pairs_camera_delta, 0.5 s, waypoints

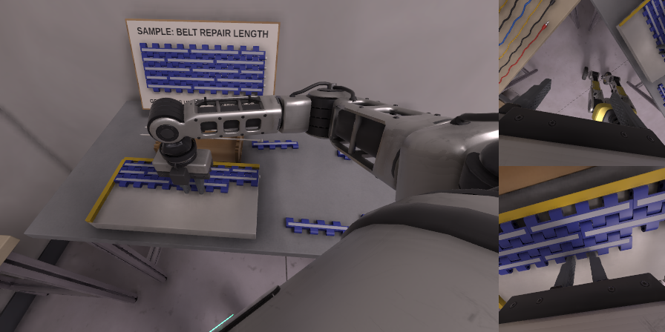R -139 56 513, 0 64 77, 100 5 -5, 26. L -376 101 63, 0 63 78, 85 -41 33, 110. Base. Head -32 51. Camera 483, 0 -63 -78

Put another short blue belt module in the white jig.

R: position x=+15 y=-19 z=-20 rotation rx=+0.0 ry=+0.0 rz=-0.1 | base forward=+0 left=+0 turn_left=+0.0 | head pan=+0.1 tilt=+0.0
